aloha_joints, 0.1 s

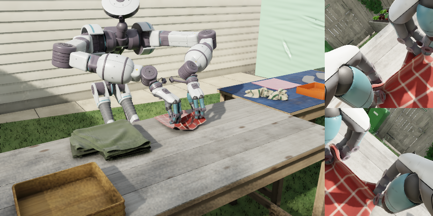R joints 122 37 -103 92 46 -49 63, 909 -90 861, 18 0 -98, 96 22 18, 0, tips 23 59 152, 30 75 154, 6 58 152. L joints 124 33 -106 91 46 -49 67, 911 52 860, 18 0 -98, -96 23 -18, 0, tips 23 -50 151, 29 -70 154, 6 -70 153. Torso joints 365. Base. Camera 2004 -803 1383, -81 48 -33, 52 86 -2
[2.164, 0.570, -1.849, 1.585, 0.803, -0.851, 1.165, 0.00, 0.023, -0.050, 0.151, 0.029, -0.070, 0.154, 0.006, -0.070, 0.153, 2.132, 0.643, -1.800, 1.610, 0.802, -0.852, 1.100, 0.00, 0.023, 0.059, 0.152, 0.030, 0.075, 0.154, 0.006, 0.058, 0.152, 0.365, 0.000, 0.000, 0.000]

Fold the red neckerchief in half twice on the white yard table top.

[2.162, 0.565, -1.845, 1.568, 0.808, -0.843, 1.153, 0.00, 0.025, -0.073, 0.141, 0.029, -0.053, 0.147, 0.006, -0.063, 0.150, 2.127, 0.640, -1.796, 1.598, 0.788, -0.842, 1.101, 0.00, 0.025, 0.083, 0.139, 0.029, 0.059, 0.148, 0.006, 0.054, 0.149, 0.365, 0.000, 0.000, 0.000]
